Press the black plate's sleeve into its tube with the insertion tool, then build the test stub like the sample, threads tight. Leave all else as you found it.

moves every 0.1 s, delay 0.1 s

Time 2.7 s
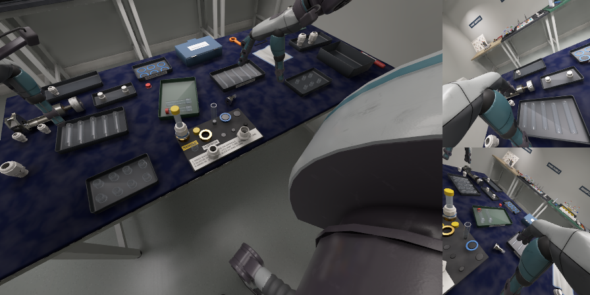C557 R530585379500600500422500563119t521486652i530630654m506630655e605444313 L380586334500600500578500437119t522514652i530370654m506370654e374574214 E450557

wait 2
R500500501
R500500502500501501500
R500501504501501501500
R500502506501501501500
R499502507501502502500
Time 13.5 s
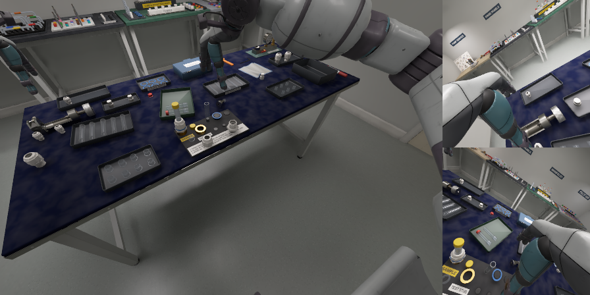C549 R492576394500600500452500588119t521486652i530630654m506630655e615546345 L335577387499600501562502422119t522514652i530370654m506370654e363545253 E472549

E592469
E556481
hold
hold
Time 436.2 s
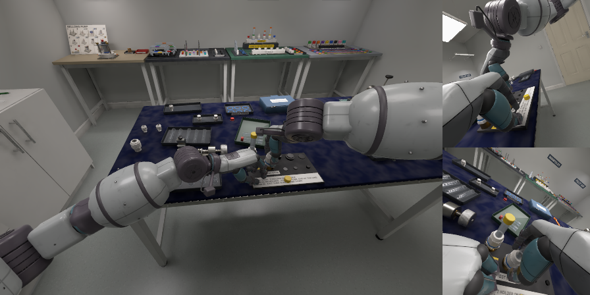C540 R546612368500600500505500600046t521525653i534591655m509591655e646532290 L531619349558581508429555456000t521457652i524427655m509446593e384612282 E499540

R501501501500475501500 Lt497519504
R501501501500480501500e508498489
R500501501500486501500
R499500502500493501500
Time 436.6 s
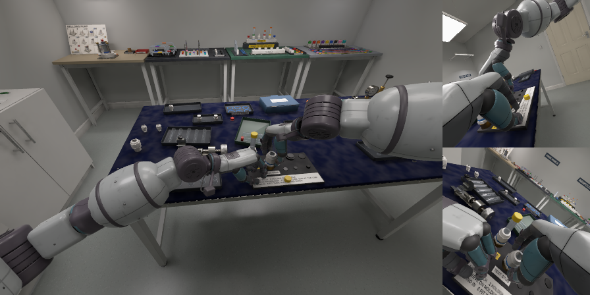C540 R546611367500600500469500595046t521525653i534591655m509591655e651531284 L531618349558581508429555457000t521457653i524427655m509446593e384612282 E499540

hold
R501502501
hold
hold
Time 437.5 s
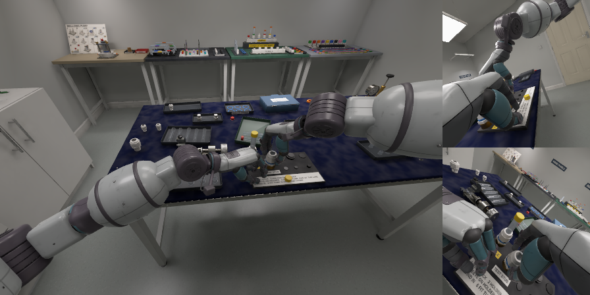C540 R546611367500600500463500593039t521528653i534588655m509587655e652531282 L531618349558581508429555456000t522456653i524427655m509446593e384612282 E499540

Rt500504500i500495500m500498500
Rt500504500i500495500m500500499 Lt496520502
Rt500505500i500501500m500501500
Rt500506499i499497499m500495499
Rt501517495i499490497m499489497
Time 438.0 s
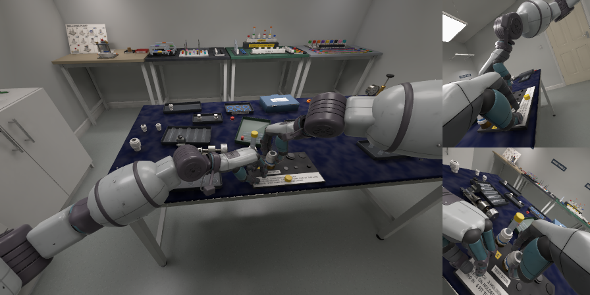C540 R546611367500600500463500593033t522532654i534585655m509586654e652531282 L531618349558581508429555456000t522457653i524427655m509446593e384612282 E499540

R500501501t503528490i498484495m499484494
R500501501500505500500i498484496
R500500501500514500500t502520494i498489497m500489496
R500500501499522500500t503522494i498488497
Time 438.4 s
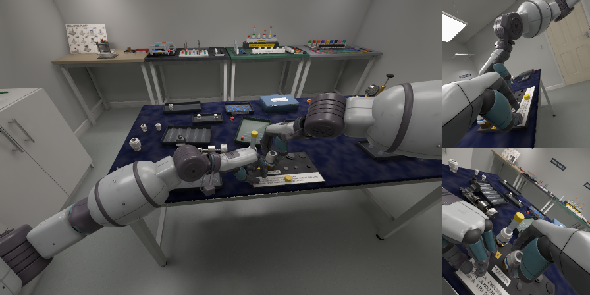C540 R546611367499600500466500594029t521534653i534583654m509584654e651531283 L531618349558581508429555456000t521457652i524427655m509446593e384612282 E499540

R500501501499527499500t505525493i498487497m499487496e487499517 Lt497519503
R501500501500530499500t508528491i498486496m499484494
R502500501500531499500t512530490m499483494e480496523
R502500501500525499500
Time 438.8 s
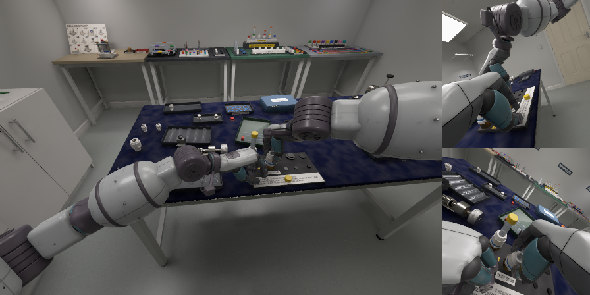C540 R545611367499600500502500600028t514534652i535581654m509585654e647532289 L531618349558581508429555457000t522457652i524427655m509446593e384612282 E499540

Rt516529491i496487496
R502500500499505499500 Lt496519504
Rt519530490
hold
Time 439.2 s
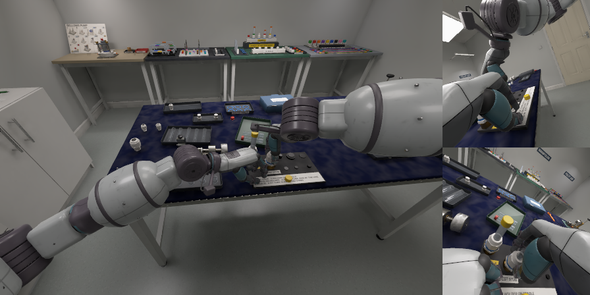C540 R545611367499600500523500597027t511535652i536580654m510585654e643531293 L531618349558581508429555456000t522456652i524427655m509446593e384612282 E499540

Rt511515497i498494498m499491497
Rt499500500i500499500m500499500 Lt495519503
Rt500499500i500501500m500501500
Rt500499500
Ri499500500m500501500
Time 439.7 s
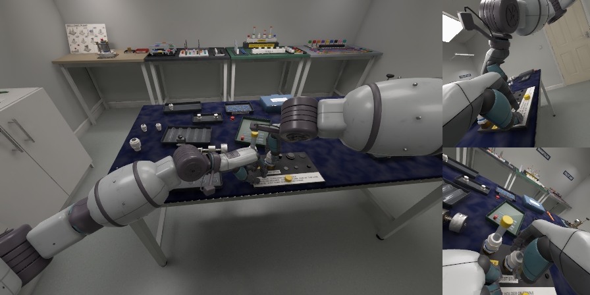C540 R545611367500600500524500597030t511533652i537582654m510586655e643531293 L531618349558581508429555456000t522456653i524427655m509446593e384612282 E499540

Rt500499500m500501500 Lt496519502
Rt500495500i499503500m500504500
Rt505492501i499506500m500506500
Rt507494501i498507500m500504500 Lt496520503
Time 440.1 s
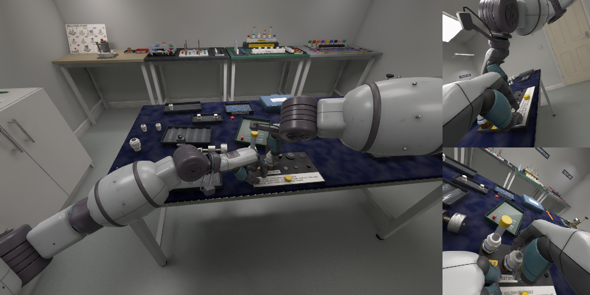C540 R546611367500600500525500597036t511530652i536585655m510589655e643531294 L531618349558581508429555456000t521456653i524427655m509446593e384612282 E499540

Rt507497501i498505500m499500500
Rt505499501i498501500
hold
R500494501t502500500i500499500 Lt496519503
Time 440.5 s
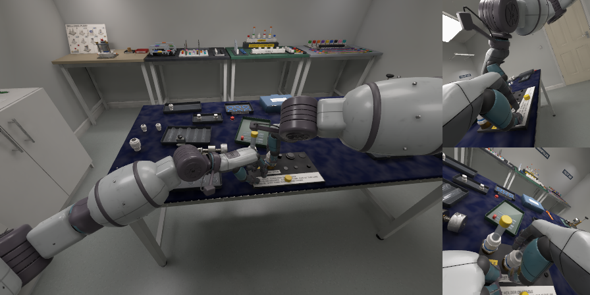C540 R546611367500600500525500597045t520526653i534591655m509591655e643531294 L531618349558581508429555456000t521457653i524427655m509446593e384612282 E499540

R500480501
R500466501e503485495
R499455501e502479494 Lt496519503
R500450501e502476493
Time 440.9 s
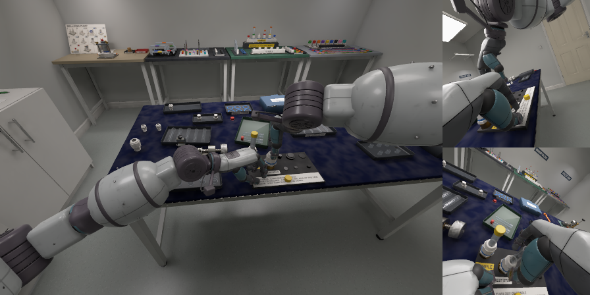C540 R546603367500600500525500597044t521526653i534590655m509590655e643528292 L531618349558581508429555456000t521457653i524427655m509446593e384612282 E499540

R502449499e504479491
R510460490e510485484
R523480476500499500500e522495470
R533498466 Lt496519503
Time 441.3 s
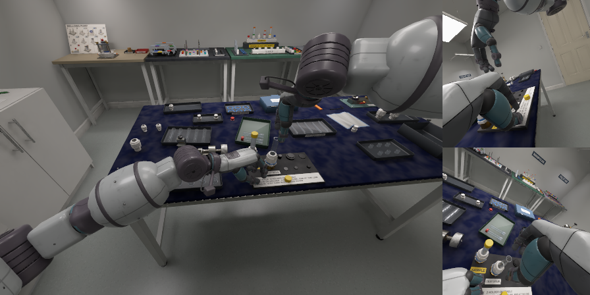C540 R547582365500600500525500597044t521526653i534590655m509590655e646519288 L531618349558581508429555457000t522457653i524427655m509446593e384612282 E499540

R536507463
R529521469
R517538482
R508549493e506517493
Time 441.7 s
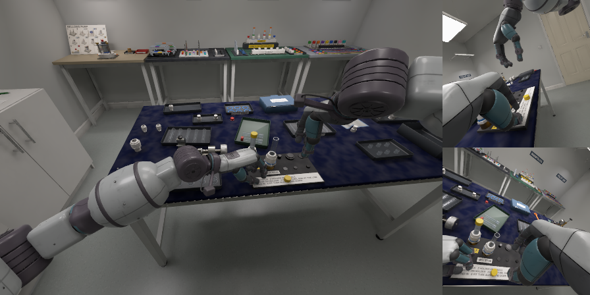C540 R562587350499600501524499597044t521526653i534590655m509590655e658525271 L531619349558581508428555457000t521457653i524427655m509446593e383612282 E499540

R503553499e501515502
R501547501e497513506 Lt497519503
R500536501
R500523501
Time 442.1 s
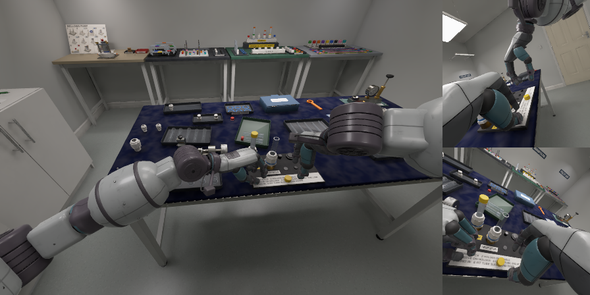C540 R563607348500600500524500597044t521526653i534590655m509590655e660532270 L531618349558581508429555456000t522456653i524427655m509446593e384612282 E499540

R500512500
R500505501
R500502501
hold
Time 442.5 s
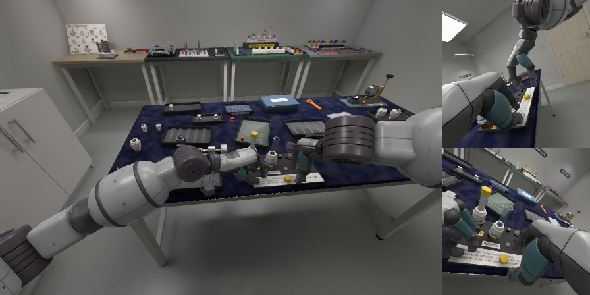C540 R563611348500600500524500597044t521526653i534590655m509590655e659534271 L531618349558581508428555457000t522456653i524427655m509446593e384612282 E499540

hold
R490508504499499500500t500503500i500497500m500497500
R482516507499498499500t501506499m500496499
R486521506t500501500i500499500m500499500
R495521503t500502500i500498500m500498500
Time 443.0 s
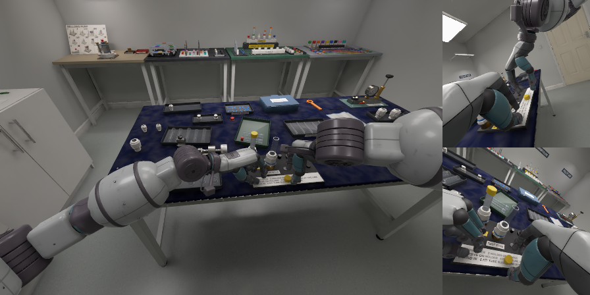C540 R559615350500600499522500597039t521528653i534588655m509588654e657535276 L531618349558581508428555457000t521456653i524427655m509446593e384612282 E499540

R501513501t501509499i499495499m500495499e499503502
Rt500501500i500499500m500499500e500499500
Rt500497500i500501500m500502500
Rt499495501
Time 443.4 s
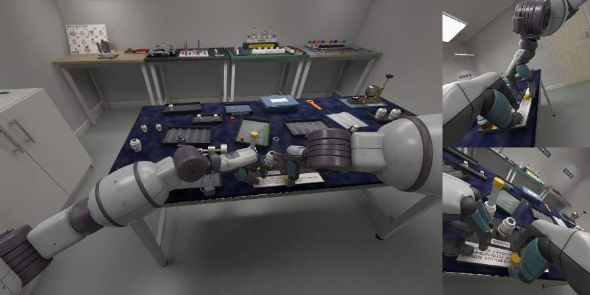C540 R558620350500600500522500598030t522534652i533585654m509584654e655537278 L531618349558581508428555457000t521457653i524427655m509446593e384612282 E499540

Rt500500501i500500501m500498500
Rt500505500i500496500m500494500
Rt500509500i500492500m500491500
Rt500510500i500489500m500490500
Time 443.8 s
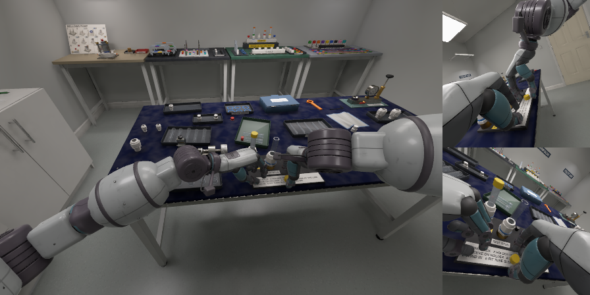C540 R558620350500600500522500598033t522531653i534585655m509584654e655537278 L531618349558581508429555457000t522456653i524427655m509446593e384612282 E499540

Rt500504500i500495500m500495500
Rt500504500i500495500m500496500
Rt500502499i500499499m500500499
Rt501507498i499497499m500498499
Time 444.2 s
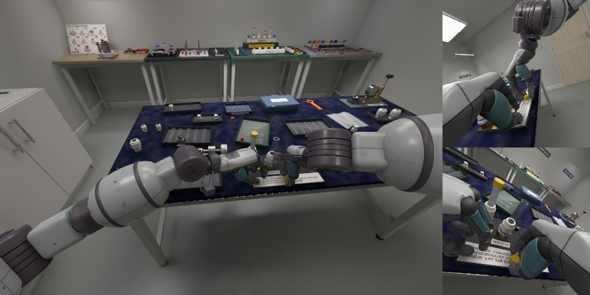C540 R558620350500600500522500598018t521538654i534577655m509576655e655537278 L531618349558581508429555457000t522456653i524427655m509446593e384612282 E499540

Rt501511496i499495498m500496498
Rt501510497
R500500501t501510497i499494498m500495498
R500491501
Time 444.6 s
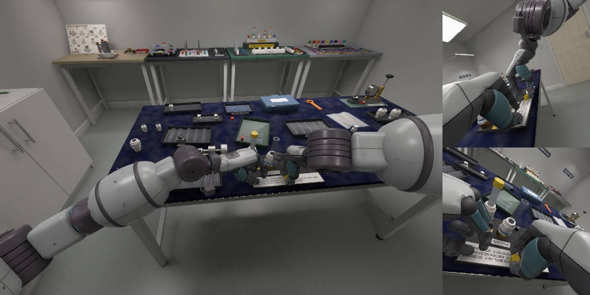C540 R558620350500600500522500598015t522541652i534576654m509576654e655537278 L531618349558581508429555457000t522456653i524427655m509446593e384612282 E499540

R500481501
R500473501e503489495
R500467502e502485495 Le501503498
R499460503500500500500e502483496
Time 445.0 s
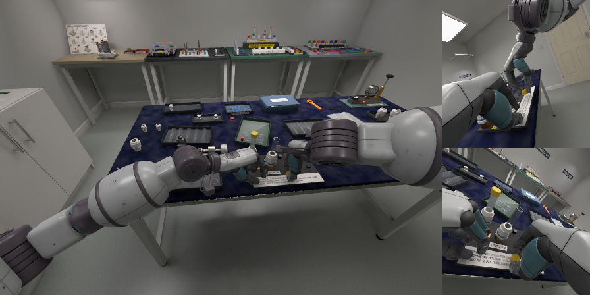C540 R558613350500600500522500598015t522541652i534576654m509576654e656534276 L531618349558581508429555457000t522456653i524427655m509446593e384612282 E499540

R498455504e500482496 Le501501498
R498452504e498481498
R497455506e496482501
R491464515e490483511
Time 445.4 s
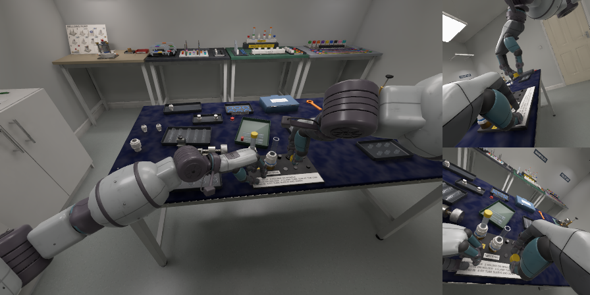C540 R557593351500600500522500598015t522541652i534576654m509576654e656527275 L531618349558581508429555457000t521456653i524427655m509446593e384612282 E499540

R484476525e483484522
R479490531e478489529
R478499533e477494530
R483504527e482497523
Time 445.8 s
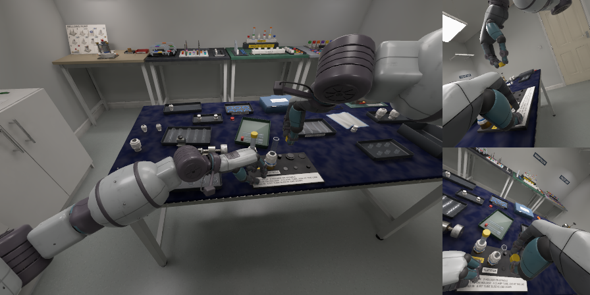C540 R551581360500600500522500598015t522541652i534576654m509576654e650520283 L531618349558581508429555457000t521456653i524427655m509446593e384612282 E499540

R489505518e487497515
R495505509e494499507
R498505503e499501502 Lt496519503
R500504501e501503500
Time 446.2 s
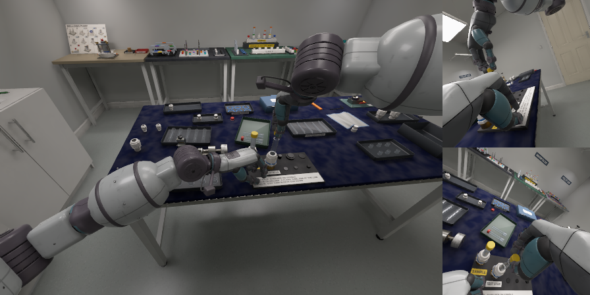C540 R546583368501600499522501598015t522541652i534576654m509576654e644519290 L531618349558581508429555457000t522457653i524427655m509446593e384612282 E499540

hold
hold
hold
R500503498506500499500
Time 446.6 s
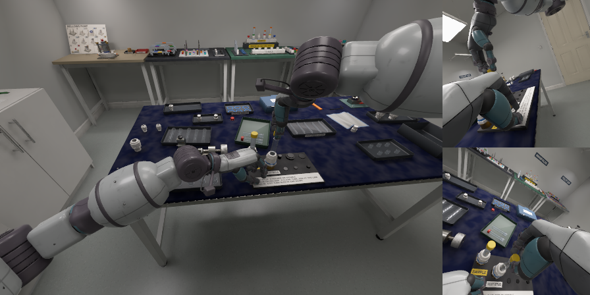C540 R545584368500600500522500598015t522541652i534576654m509576654e644520290 L531618349558581508429555457000t522456653i524427655m509446593e384612282 E499540

R499505495512500497500
R499506494514500497500
R499505495513501498500
R500506497509501498500
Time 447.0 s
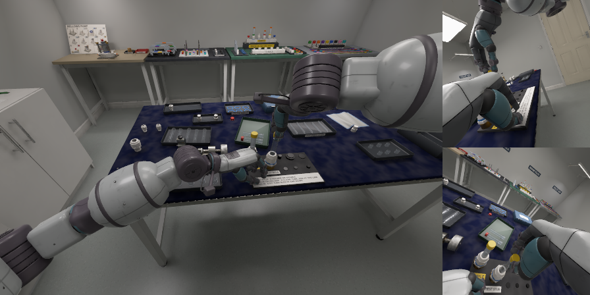C540 R545585366503599514522486597015t522541652i534576654m509576654e645522289 L531618349558581508429555457000t521456653i524427655m509446593e384612282 E499540

R499506499506500498500e500500501
R499506500
R500505501502500500500t500509498
R501505503
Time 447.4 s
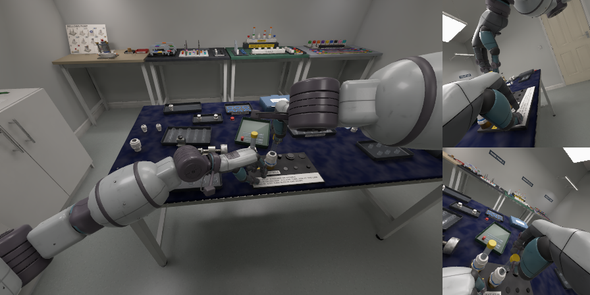C540 R545587365505597524522475594015t522541652i534576654m509576654e645523289 L531618349558581508429555457000t522456653i524427655m509446593e384612282 E499540

R502503506
R502502507
R501502506499500500500
R501501506493500501500
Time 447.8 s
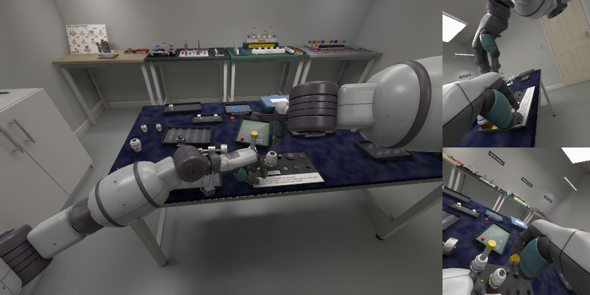C540 R545588367505597525522474594015t521540653i534576654m509575654e645524289 L531618349558581508429555457000t522456653i524427655m509446593e384612282 E499540

R502500506487500503500
R502500507485500504500
R501501506485500504500e497493502
R500502504488500503500
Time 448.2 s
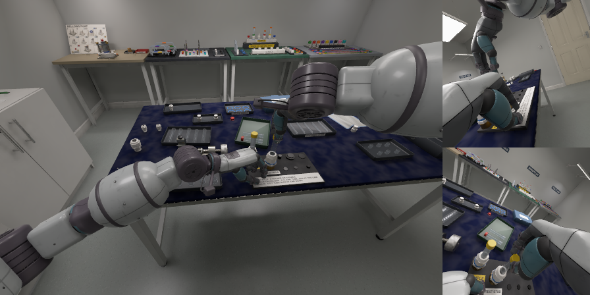C540 R546588368502599510523490597015t521540653i533576654m509575654e645523290 L531618349558581508429555457000t521456653i524427655m509446593e384612282 E499540

R500502502492500502500
R500503500498500501500
R500504498502500500500
R499506498503500499500
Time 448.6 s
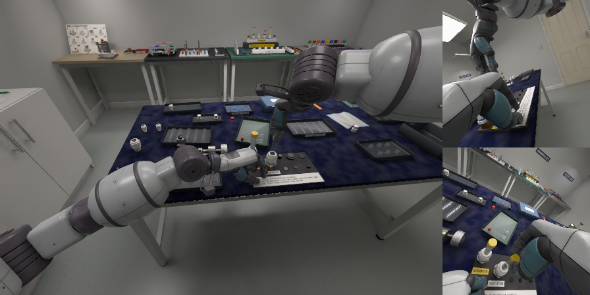C540 R546588368499600498523502597015t521540653i533576654m509575654e644521290 L531618349558581508429555456000t522456653i524427655m509446593e384612282 E499540

R500506500
R500504502
hold
hold
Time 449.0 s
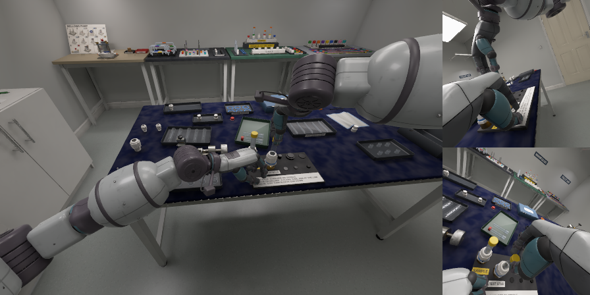C540 R546590368500600501523499597015t521540653i533576654m509575654e644522290 L531618349558581508429555456000t522456653i524427655m509446593e384612282 E499540

hold
R500503501
R500504501
R500504501
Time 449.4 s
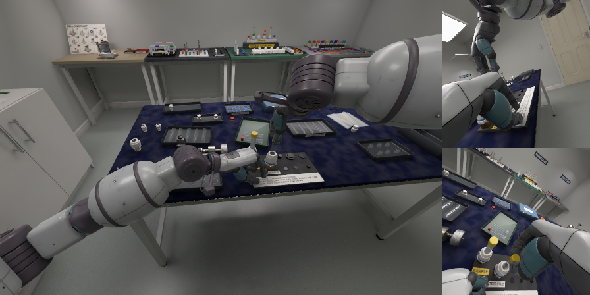C540 R546590368500600501523499597015t521540653i533576654m509575654e644522291 L531618349558581508429555457000t521456653i524427655m509446593e384612282 E499540

R500505501
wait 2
Rt501508498i500497499m500497499 L500497501t497522502i500497500
R501503501t500503500i500499500m500499500 L497484501t496527502i499494500
R501496501t500499500i500501500m500501500 L482476502t497527500i499491500
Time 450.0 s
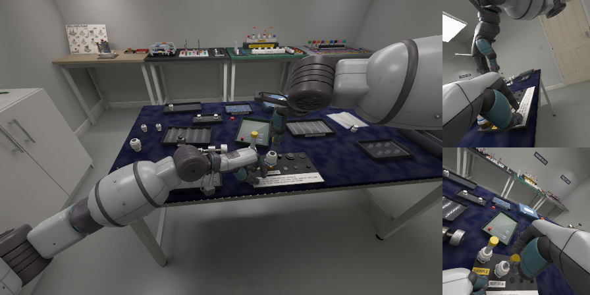C540 R545590368500600501523499597015t521540653i534575654m509575653e644523291 L531617349557582508428554456005t520461654i524426655m509446593e384612282 E499540

R500486500e500492498 L466473502t500510499i499492500
R497473500t500499500i500501500m500501500e499487498 L464478502t503491499
R496466500i500501500m500501500e497485499 L472487500t504485499
R496472501t500497500i500503500m500503500e495486501 L485495501t503487499
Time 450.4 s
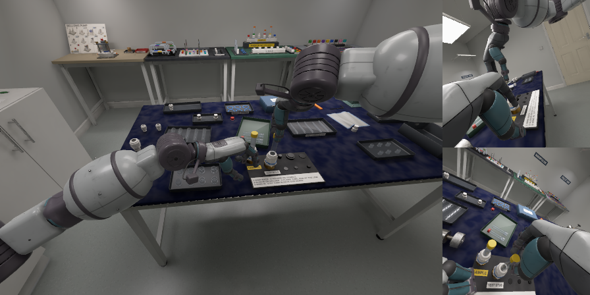C540 R545584368500600501523499597018t521538653i534577654m509576654e644519289 L520607349557582508428554456030t519482654i523417655m509446593e375604280 E499540

R496482501t500493500i500508500m500508500
R498491501t501491500i500510501m500510501
R499496501
hold
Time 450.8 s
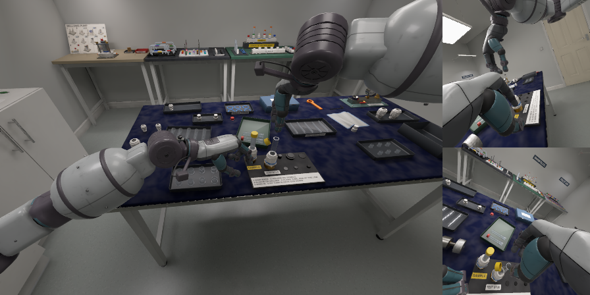C540 R544575368500600500523500597032t521532653i534584654m509584654e643515290 L516606349557582507428554456018t521469653i523416655m509446593e372602278 E499540

R500499500t500498500i500501500m500502500
hold
hold
hold
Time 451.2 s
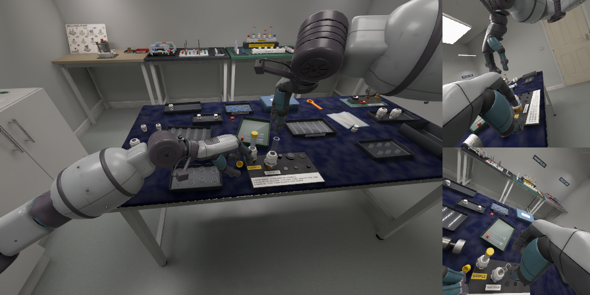C540 R544575368500600500523500597039t521528653i534588655m509588654e642515290 L516606349557582507428554456018t521469653i523416655m509446593e372602278 E499540

hold
R500500499
hold
hold
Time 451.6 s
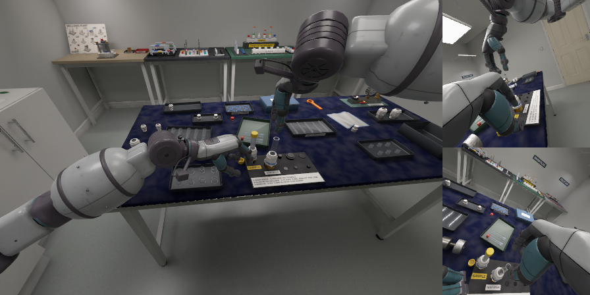C540 R544575368500600500523500597040t521528653i534588655m509588654e642515290 L516606349557582507428554456018t521469653i523416655m509446593e372602278 E499540

hold
L499501506495493502500t500502500i500497500
L498502513489485505500
R500500500 L498501517486479506500t500502500
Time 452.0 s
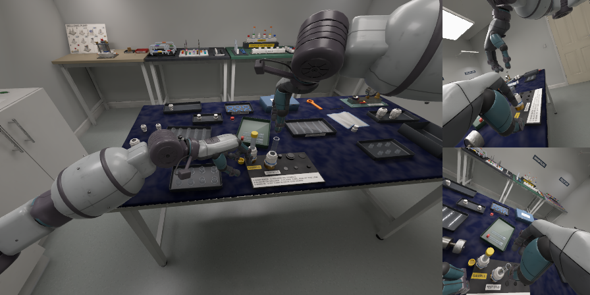C540 R544575368500600500523500597040t521528653i534588655m509588654e643515290 L516606351555583507431550448019t521470653i523415655m509446593e372602279 E499540

L498501520485476506500
L497501521484475506500
L497501521484475507500
R500500500 L497502521484475507500
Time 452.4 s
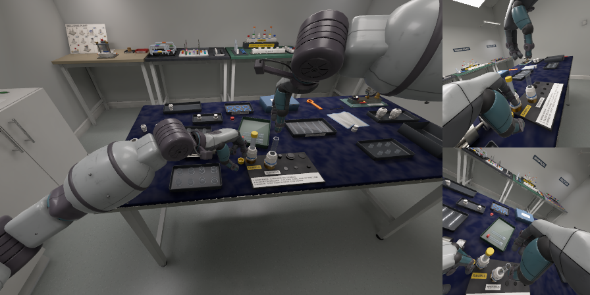C540 R544575368500600500523500597040t521528653i534588655m509588654e642515290 L514607360546589503451529418021t521471653i523413655m509446593e379605284 E499540

L498503521484475507500
L500506522486475507500
L502509523488475507500e532496524
L504512520493479506500e528498518
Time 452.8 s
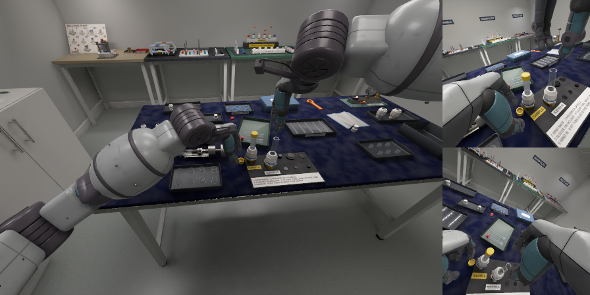C540 R543575368500600500523500597040t521528653i534588655m509588654e642515290 L513609369539592498484504401021t521471653i523413655m509446593e391606293 E499540

L506512516498485504500e522502511
L505510509500491503500
L502505503501495502500
L501501501
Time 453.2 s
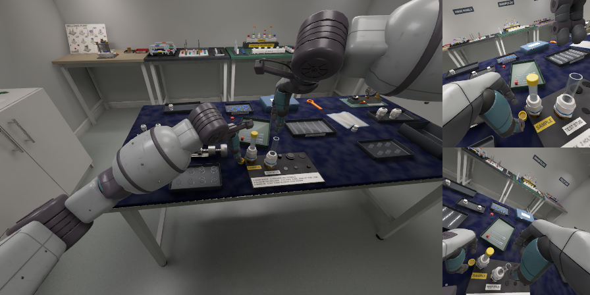C540 R543575368500600500523500597040t521528653i534588655m509588654e642515290 L514614375534594501503500400021t521471653i523413655m509446593e401606298 E499540

hold
hold
hold
L503506500
L506512500
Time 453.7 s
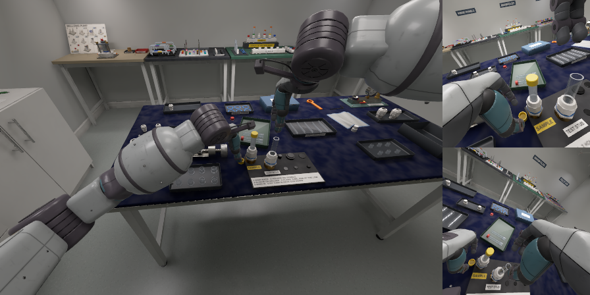C540 R543575368500600500523500597040t521528653i534588655m509588654e642515290 L515614375534594502504500400021t521471653i523413655m509446593e401606298 E499540

L506515500
L504515500
L502513500
L501511500
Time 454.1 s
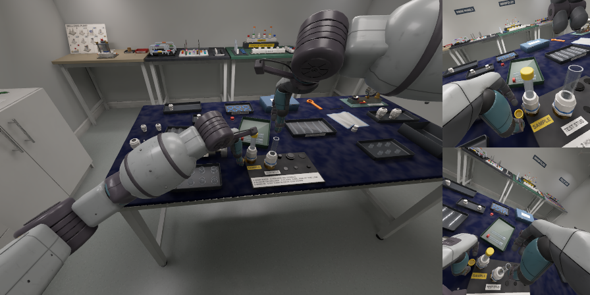C540 R543575368500600500523500597040t521528653i534588655m509588654e642515290 L517620375534594502504500400021t521471653i523413655m509446593e403609297 E499540

L500506500
hold
L500503500
hold
Lt500499500i500502500
Lt500495500i500505500
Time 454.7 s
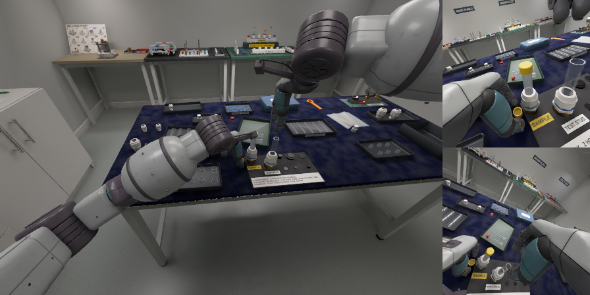C540 R544575368500600500523500597040t521528653i534588655m509588654e642515290 L517622375534594501504500400021t522471653i523413655m509446593e403610297 E499540

L500502500500500500500t500492500i501508500
Lt500489500i501510500
Lt499489500i500505500
Lt499496500i500505500
